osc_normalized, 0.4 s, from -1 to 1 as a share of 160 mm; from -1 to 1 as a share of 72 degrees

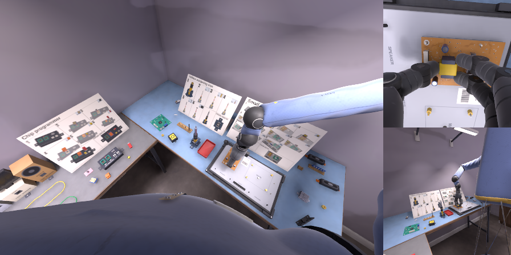R 464 -151 842, 1 0 -100, 92 -39 1, 21, tips 0 -22 176, 15 22 178, -15 21 178. Base. Head 14 54. Camera 127 12 1574, 56 14 -81, 24 -97 0

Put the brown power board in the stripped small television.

[0.000, -0.004, 0.153, 0.000, 0.000, 0.000, 0.67, 0.000, -0.016, 0.003, 0.000, 0.008, 0.001, 0.000, 0.008, 0.001, 0.000, 0.000, 0.000, 0.000, 0.000]
